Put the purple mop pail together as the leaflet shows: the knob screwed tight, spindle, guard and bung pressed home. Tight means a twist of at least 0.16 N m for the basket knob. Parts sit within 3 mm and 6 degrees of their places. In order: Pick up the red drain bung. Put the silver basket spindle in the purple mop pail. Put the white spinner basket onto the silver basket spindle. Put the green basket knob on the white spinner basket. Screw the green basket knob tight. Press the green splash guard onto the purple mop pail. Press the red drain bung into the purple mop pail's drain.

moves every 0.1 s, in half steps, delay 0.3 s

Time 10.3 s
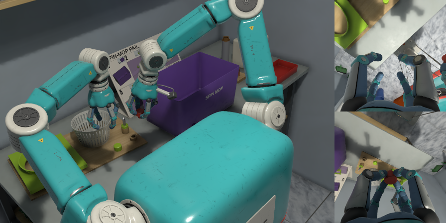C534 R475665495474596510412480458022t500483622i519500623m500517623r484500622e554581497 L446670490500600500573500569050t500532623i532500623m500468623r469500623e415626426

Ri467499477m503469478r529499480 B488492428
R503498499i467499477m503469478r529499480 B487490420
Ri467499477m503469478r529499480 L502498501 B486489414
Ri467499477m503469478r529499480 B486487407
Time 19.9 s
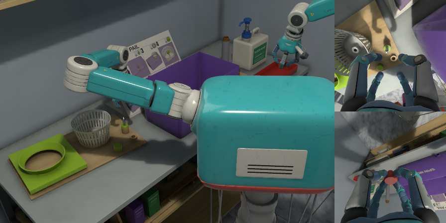C534 R606665568491596527411480540021t500483623i518500623m500517622r484500622e658581509 L448701568500600500556500583050t500532623i532500623m500468623r469500623e430631500

Rt501526482i461498468m504465473r532497477
Rt501527482i461498467m504465472r532497476
Rt501527481i460498466m504464471r533497476
Rt501528481i460498465m504464470r534497475
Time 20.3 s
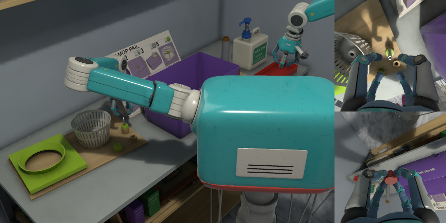C534 R606665568491596527411480540021t500483623i518500623m500517622r484500622e658581509 L446711568500600500555500584050t500532623i532500623m500468623r469500623e429632502

Rt501528480i460498464m504463469r534497474 L499498498
Rt501528480i459498464m504463469r534497474
Rt501528481i460498465m504463470r534497474
Rt501528481i460498465m504463469r534497474 L500510500
Rt501528481i460498465m504463469r534497474 L498526501t500499500i499500500m500501500r502500500
Rt501528481i460498465m504463469r534497474 L496536502t500495500i496500500m500504500r506500500
Rt501528481i460498465m504463470r534497474 L496538502
